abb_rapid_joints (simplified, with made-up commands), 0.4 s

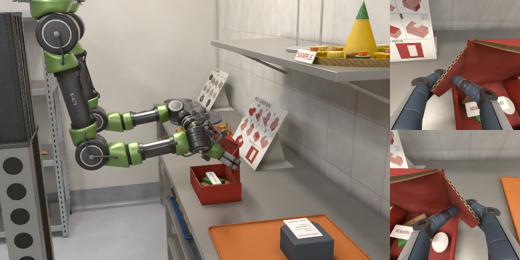R joints 0 4 94 55 -67 50, 650 -118 1017, 78 16 -61, 19 -98 -1, 0, tips 0 -1 142, 12 10 145, -12 20 145. L joints 0 4 94 55 -66 50, 652 112 1018, 78 -16 -61, -21 -98 0, 0, tips 0 3 142, 12 -9 146, -12 -20 145. Torso joints 773. Base. Camera 209 -1582 1571, 19 94 -27, 98 -21 -3
T_ROB_R: MoveAbsJ [0.3,4.0,94.0,55.2,-66.5,49.9], v10, fine, tool0;
T_ROB_R: g_MoveTo 0.0;
T_ROB_R: Set_thumb [0.0,-1.4,141.8];
T_ROB_R: Set_index [11.5,10.1,145.2];
T_ROB_R: Set_middle [-11.5,20.5,145.2];
T_ROB_L: MoveAbsJ [-0.4,4.4,93.6,55.1,-66.5,49.7], v10, fine, tool0;
T_ROB_L: g_MoveTo 0.1;
T_ROB_L: Set_thumb [0.0,2.9,142.4];
T_ROB_L: Set_index [11.5,-8.6,145.8];
T_ROB_L: Set_middle [-11.5,-19.9,145.1];
Set_torso [773.4];
Set_base [0.0,0.0,0.0];

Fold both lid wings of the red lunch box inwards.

T_ROB_R: MoveAbsJ [-10.4,-0.1,97.8,37.6,-43.9,72.6], v200, fine, tool0;
T_ROB_R: Set_thumb [0.0,11.2,135.2];
T_ROB_R: Set_index [11.5,-6.8,137.7];
T_ROB_R: Set_middle [-11.5,9.2,141.8];
T_ROB_L: MoveAbsJ [-11.1,0.1,97.5,37.6,-43.5,72.0], v200, fine, tool0;
T_ROB_L: g_MoveTo 0.0;
T_ROB_L: Set_thumb [0.0,-12.4,134.6];
T_ROB_L: Set_index [11.5,9.0,137.6];
T_ROB_L: Set_middle [-11.5,-9.2,141.6];
Set_base [0.1,0.0,0.0];
